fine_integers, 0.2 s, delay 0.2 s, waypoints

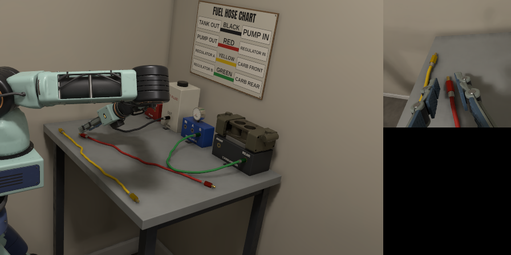R 397 294 47, -29 75 -59, 93 36 0, 32. Base. Camera -186 -954 580, 62 71 -34, 77 -62 12
39665,29409,4684,-12978,-18816,-6571,3208,0,0,0

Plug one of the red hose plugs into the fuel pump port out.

39571,29612,2684,-12950,-18774,-6669,3208,7,1,-2
